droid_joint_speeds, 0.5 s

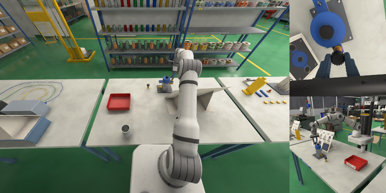R joints 10 56 52 1 72 94, 764 -125 1035, 0 1 -100, 97 -24 -1, 28. Torso joints 575. Base. Head 0 49. Camera 3 150 1604, 66 0 -75, 0 -100 0

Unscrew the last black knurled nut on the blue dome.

[0.00, 0.00, 0.00, -0.01, 0.01, -2.06, 1.00, 0.000, 0.000, 0.000, 0.000, 0.00, 0.00]
